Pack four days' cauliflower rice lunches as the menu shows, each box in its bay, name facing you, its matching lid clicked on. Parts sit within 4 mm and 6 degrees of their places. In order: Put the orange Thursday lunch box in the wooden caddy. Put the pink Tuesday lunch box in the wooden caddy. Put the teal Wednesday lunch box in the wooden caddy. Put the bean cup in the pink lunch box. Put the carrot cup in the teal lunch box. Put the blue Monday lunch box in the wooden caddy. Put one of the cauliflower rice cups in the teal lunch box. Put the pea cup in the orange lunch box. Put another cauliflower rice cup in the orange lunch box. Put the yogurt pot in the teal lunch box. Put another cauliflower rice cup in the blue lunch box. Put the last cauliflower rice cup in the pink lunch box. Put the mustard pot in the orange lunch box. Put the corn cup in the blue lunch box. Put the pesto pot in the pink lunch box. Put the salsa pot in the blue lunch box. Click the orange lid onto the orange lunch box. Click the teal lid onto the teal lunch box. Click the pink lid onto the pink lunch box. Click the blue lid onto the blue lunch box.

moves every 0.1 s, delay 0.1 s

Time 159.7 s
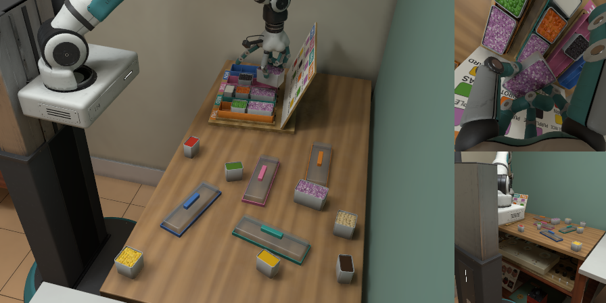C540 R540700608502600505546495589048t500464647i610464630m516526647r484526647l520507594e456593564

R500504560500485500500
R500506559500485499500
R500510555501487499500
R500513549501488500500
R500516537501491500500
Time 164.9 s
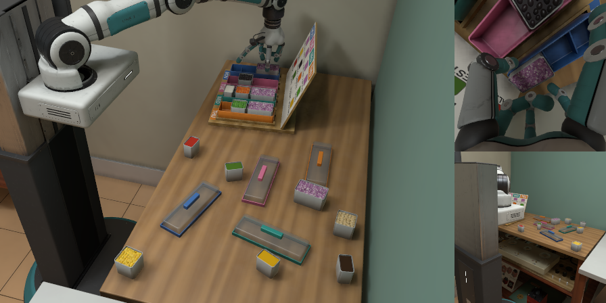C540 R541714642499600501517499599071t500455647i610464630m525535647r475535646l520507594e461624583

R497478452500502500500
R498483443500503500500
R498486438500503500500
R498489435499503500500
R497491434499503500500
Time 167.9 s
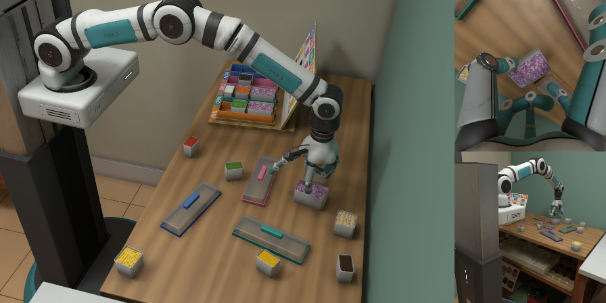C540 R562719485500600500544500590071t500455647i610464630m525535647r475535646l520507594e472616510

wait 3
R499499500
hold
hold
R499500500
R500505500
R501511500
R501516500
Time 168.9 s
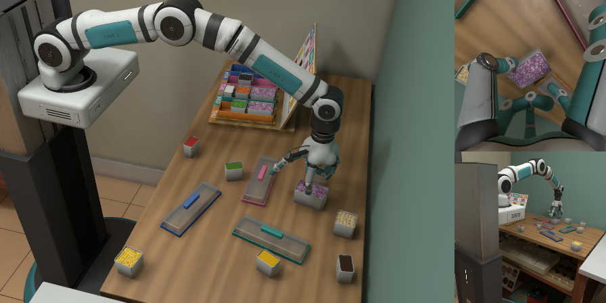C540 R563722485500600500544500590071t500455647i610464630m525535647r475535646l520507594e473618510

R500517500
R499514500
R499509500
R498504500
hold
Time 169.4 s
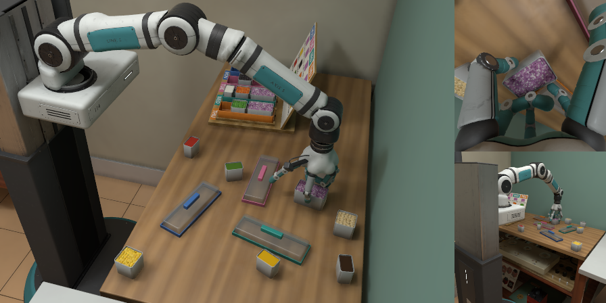C540 R563729485500600500544500590071t500455647i610464630m525535647r475535646l520507594e474622510

R499499499
hold
hold
Rt500511500m494492500r506491500
Rm493490500r507490500
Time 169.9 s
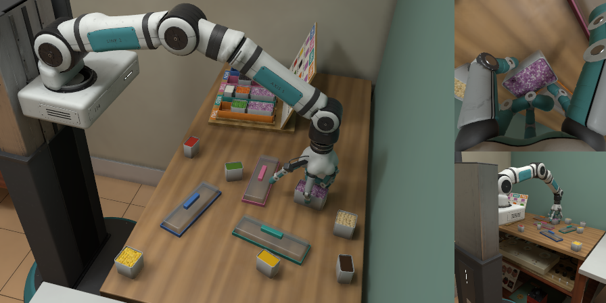C540 R563729485500600500544500590068t500457647i610464630m524534647r476534647l520507594e474622510

hold
Rt500504500
Rt500504499m496494498r505494499
Rt500507499m495492498r507492499
Rt500508498m494490497r508490498
Rt500510497m494489496r507489497
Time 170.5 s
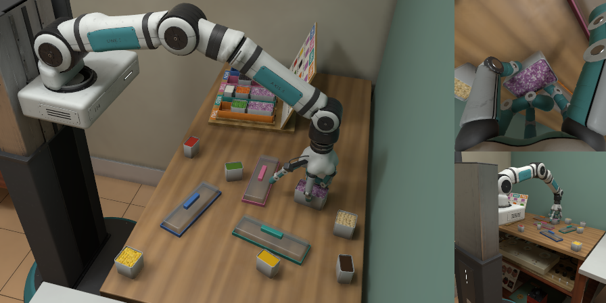C540 R563729485500600500544500590051t500463648i610464630m519526647r482526648l520507594e474622510

Rt500512496m494488495r506488495
Rt500514494m494489494r504489494
hold
hold
R498492500
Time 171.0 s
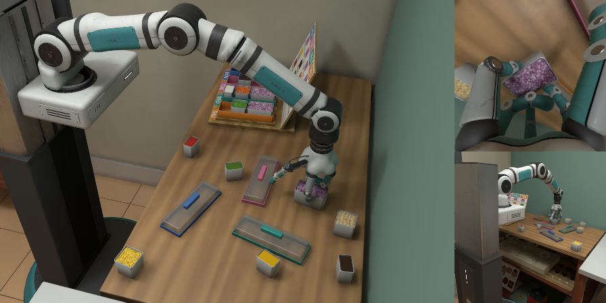C540 R563729485500600500544500590049t500463647i610464630m517525646r483524647l520507594e474622510

R498484502
R495473511500499499500
R490466523500498500500
R484465537500497500500
R480471548500496500500
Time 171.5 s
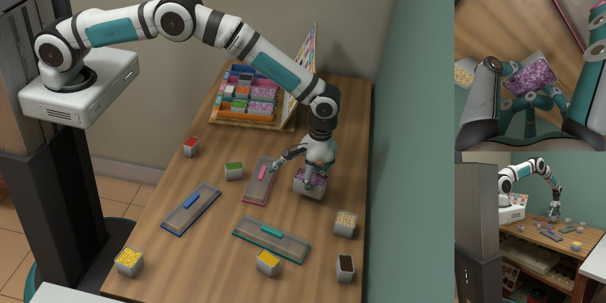C540 R561717492500600500543500590049t500463647i610464630m517524646r483524647l520507594e470607515

R479477554500496500500
R478481556501496500500
R478484557501496501500
R478485557500496501500
R479486558500496500500
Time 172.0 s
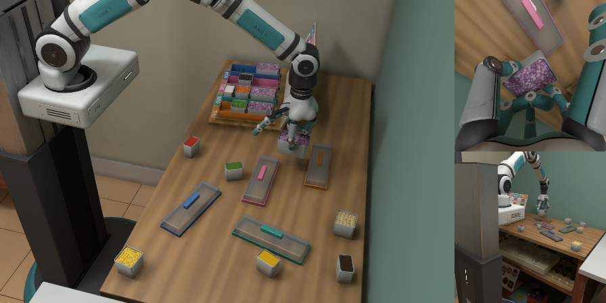C540 R550706523500600500536500593049t500463647i610464630m517524646r483524647l520507594e461590530

R480487559501496500500
R481488559501496500500
R483489559501496501500
R486490560500496501500
R489490560500496500500
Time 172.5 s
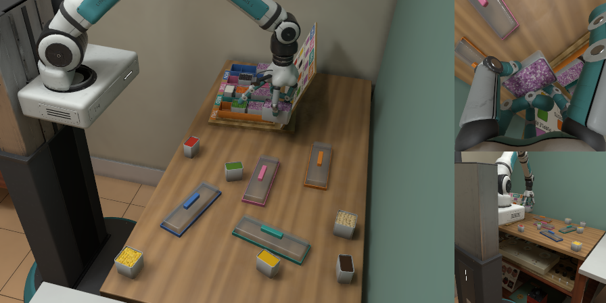C540 R540700555500600500528500596049t500463647i610464630m517524646r483524647l520507594e454583544

R493491561501496500500
R496492562501497500500
R498496562501497500500
R498498562501496500500
R498501562500496500500
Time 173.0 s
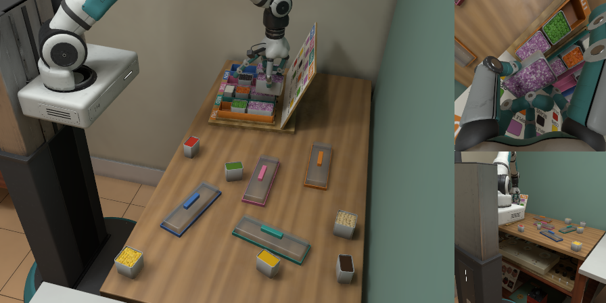C540 R538698589500600500522500598049t500463647i610464630m517524646r483524647l520507594e454588558

R498504561500496500500
R498508555501497500500
R498511547501497499500
R499514535
R498516524501499500500
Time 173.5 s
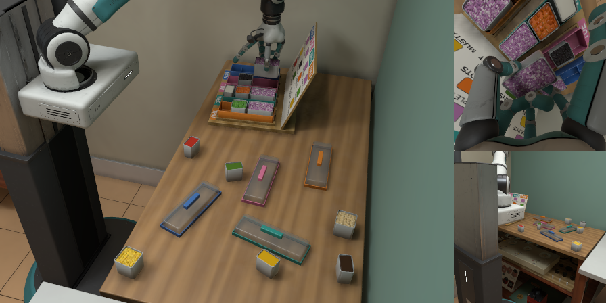C540 R537702619500600499516501599048t500463647i610464630m515525646r484524646l520507594e457600572

R499514512501499500500
R499510505
hold
hold
hold
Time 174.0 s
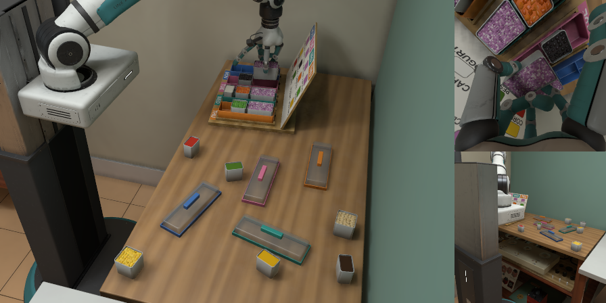C540 R538708625500600500515500599047t500463647i610464630m515525646r484524646l520507594e458604574

hold
R499499499
hold
hold
hold
R500499499499500502500
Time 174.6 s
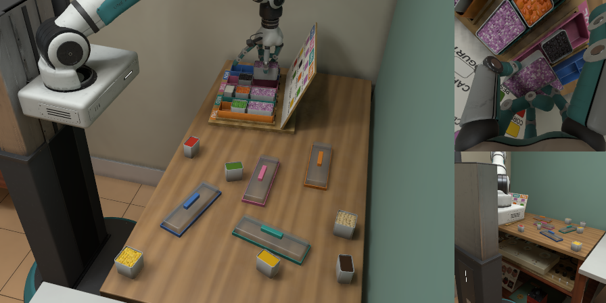C540 R538708624500600500515500599047t500463647i610464630m515525646r484524646l520507594e458604574

R501502499499501503500
R501511499499501503500
R500517499499501502500
R500518500
R499516500500500500500
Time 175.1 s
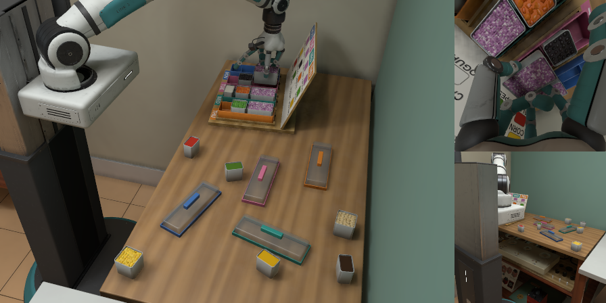C540 R539715624496600498516502599047t500463647i610464630m515525646r484524646l520507594e461611576

R498515499
R499514499
R499512499
R499509499
R499504499
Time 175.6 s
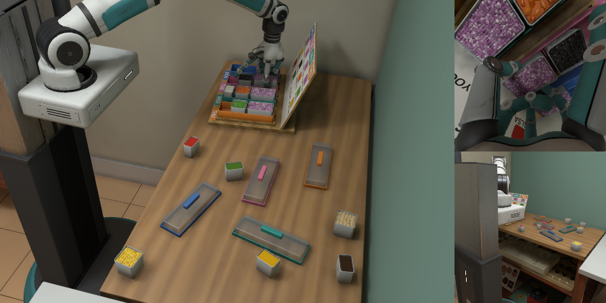C540 R539723624496600498516502599047t500463647i610464630m515525646r484524646l520507594e463616577

hold
Rt500504500m504500502r497501501
Rt500506499m507501502r495501501
Rt500494499m510510500r490511500
Rt500487498m507507497r491508498
Rt500480497m505509497r493507497
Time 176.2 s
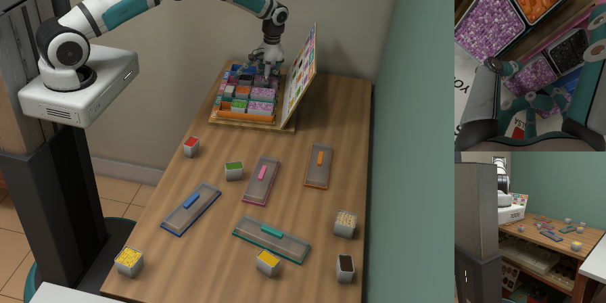C540 R539723624496600498516502599058t500460647i610464630m522530647r479529646l520507594e463616577

Rt500492500r495507499
R498499500t500502501m500502501r499502501
Rt500508501m500499502r501500502
Rm499497502r502498502
Rt500503500r502498501
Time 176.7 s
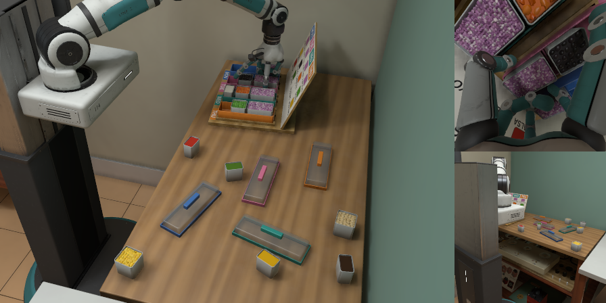C540 R539723625496600498516502599073t500453646i610464630m524535646r475535646l520507594e463616577

Rt500502500
hold
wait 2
R499492499
R499484497
R498476491500502500500
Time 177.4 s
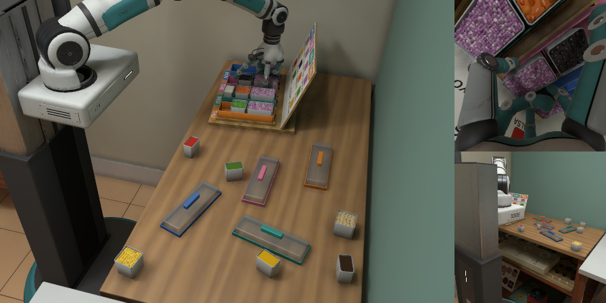C540 R539721624496600498516502599068t500455646i610464630m524533647r476533646l520507594e462614576

R498472481500505500500
R497474466500510500500
R497479453500514500500
R497485446500516500500
R497489443500517500500
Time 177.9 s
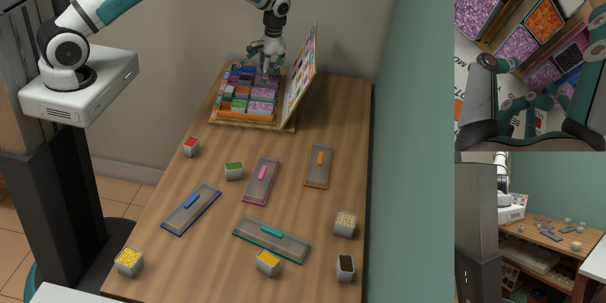C540 R538709608496600499533502595068t500455646i610464630m524533647r476533646l520507594e459598565

R496491443500517500500
R496492443500517500500
R496494443499516500500
R497496443499516500500
R497497443500517500500
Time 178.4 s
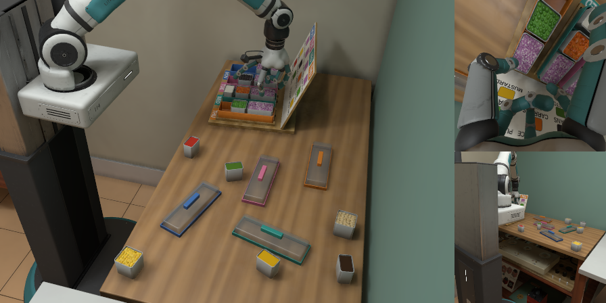C540 R537706577496600501560502580068t500455646i610464630m524533647r476533646l520507594e456588550

R496497443500517500500
R496498443499517500500
R497498443499517500500
R497499443499517499500
R497499443499517499500
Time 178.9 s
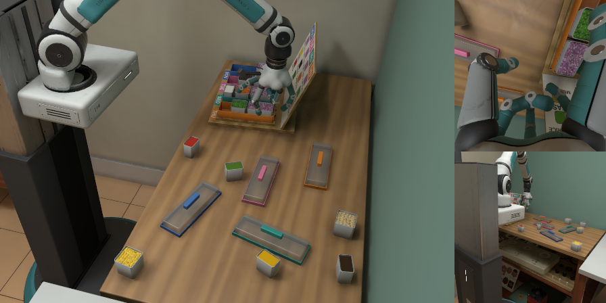C540 R536705543497600502584501554068t500455646i610464630m524533647r476533646l520507594e454583537

R496500443499517500500
R497500442499517500500
R497499442499516499500
R497498443499516499500
R497498443499517499500
